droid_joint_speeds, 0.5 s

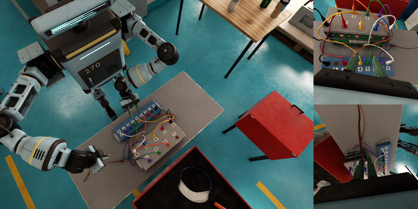R joints 117 48 -115 86 117 -70 122, 515 -273 271, 2 28 -96, -100 2 -1, 12. L joints 103 10 -120 123 -149 81 -61, 397 -4 175, 71 -14 -69, -20 -98 0, 41. Torso joints 513. Base. Camera 734 -132 1149, -29 26 -92, 63 77 2

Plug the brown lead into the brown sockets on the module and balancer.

[0.33, -0.15, 0.01, 0.15, -0.22, -0.51, -0.58, 1.00, 0.11, -0.19, 0.15, -0.25, 0.18, -0.36, -0.37, 0.56, 0.001, 0.000, 0.000, 0.000]
